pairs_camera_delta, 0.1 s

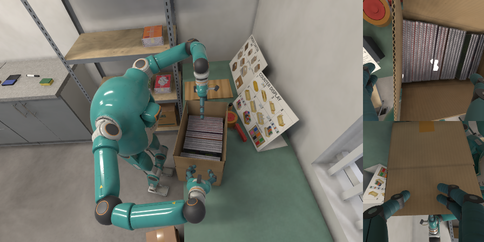R 87 216 795, 20 -27 94, -98 -9 18, 50, tips 0 -34 145, 12 33 147, -12 32 147. L 117 -67 985, 11 80 59, -14 60 -79, 126, tips 0 91 134, 12 -90 136, -12 -90 136. Base. Camera 1015, -9 -63 -78

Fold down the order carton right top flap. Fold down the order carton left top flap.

R: position x=+0 y=-4 z=+0 rotation rx=-0.5 ry=-0.1 rz=+0.1 grip=+1 thumb thumb_x=+0 thumb_y=-1 thumb_z=+0 index index_x=+0 index_y=+0 index_z=+0 middle middle_x=+0 middle_y=+0 middle_z=+0 | L: position x=-1 y=+3 z=-5 rotation rx=-0.5 ry=-0.1 rz=+0.1 thumb thumb_x=+0 thumb_y=+1 thumb_z=+0 index index_x=+0 index_y=+0 index_z=+1 middle middle_x=+0 middle_y=+0 middle_z=+0 | base forward=+0 left=+0 turn_left=+0.0
